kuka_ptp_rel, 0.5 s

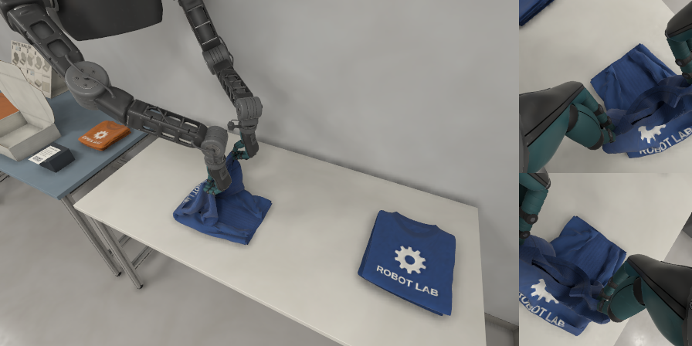R joints 53 -2 -83 39 62 -72 23, 488 -12 1023, -64 -24 -73, 68 26 -68, 0, tips 17 42 123, 22 52 126, 3 46 125, -12 46 122. L joints 16 12 -25 79 21 -93 42, 440 145 1033, -63 -24 -74, -69 -25 68, 0, tips 16 -37 125, 22 -49 125, 4 -47 125, -13 -47 122. Torso joints 708. Base. Camera 1124 -366 1745, -53 49 -69, 68 73 0

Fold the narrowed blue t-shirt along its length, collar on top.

R: PTP_REL {A1 -0.45, A2 1.80, A3 -0.19, A4 3.41, A5 -0.47, A6 -0.47, A7 1.58}
L: PTP_REL {A1 -0.90, A2 0.15, A3 -0.08, A4 1.23, A5 -0.18, A6 -0.24, A7 0.42}
SET_base({forward 4.3, left 2.0, turn_left 0.00})
